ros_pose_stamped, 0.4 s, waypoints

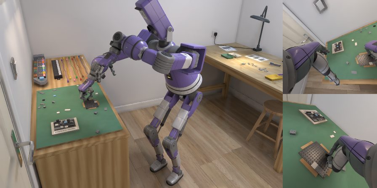R 562 -237 31, 0 4 -100, 99 -10 0, 0, tips 17 35 106, 19 54 108, 7 45 63, -10 43 56. L 532 -39 250, 0 0 -100, -100 0 0, 96, tips 15 12 123, 21 -106 124, 4 -106 125, -13 -107 122. Base. Camera 1205 1005 766, -60 -66 -46, -74 67 0
right_pose: {position: {x: 0.5623, y: -0.2372, z: 0.0312}, orientation: {x: -0.743, y: -0.670, z: -0.012, w: 0.013}}
right_gripper: {position: 0.0000}
right_thumb: {thumb_x: 0.0174, thumb_y: 0.0354, thumb_z: 0.1064}
right_index: {index_x: 0.0188, index_y: 0.0540, index_z: 0.1077}
right_middle: {middle_x: 0.0068, middle_y: 0.0447, middle_z: 0.0627}
right_ring: {ring_x: -0.0100, ring_y: 0.0427, ring_z: 0.0556}
left_pose: {position: {x: 0.5321, y: -0.0387, z: 0.2505}, orientation: {x: 0.707, y: -0.707, z: 0.000, w: 0.001}}
left_gripper: {position: 0.0960}
left_thumb: {thumb_x: 0.0151, thumb_y: 0.0120, thumb_z: 0.1231}
left_index: {index_x: 0.0211, index_y: -0.1057, index_z: 0.1242}
left_middle: {middle_x: 0.0040, middle_y: -0.1063, middle_z: 0.1253}
left_ring: {ring_x: -0.0125, ring_y: -0.1069, ring_z: 0.1216}
base: {forward: 0.0000, left: 0.0000, turn_left: 0.000}

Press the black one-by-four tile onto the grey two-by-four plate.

right_pose: {position: {x: 0.5135, y: -0.2255, z: 0.0232}, orientation: {x: -0.833, y: -0.552, z: -0.017, w: 0.019}}
right_thumb: {thumb_x: 0.0180, thumb_y: 0.0388, thumb_z: 0.1043}
right_index: {index_x: 0.0197, index_y: 0.0495, index_z: 0.1053}
right_middle: {middle_x: 0.0068, middle_y: 0.0447, middle_z: 0.0626}
right_ring: {ring_x: -0.0100, ring_y: 0.0428, ring_z: 0.0555}
left_pose: {position: {x: 0.5322, y: -0.0387, z: 0.2504}, orientation: {x: 0.707, y: -0.707, z: 0.000, w: 0.000}}
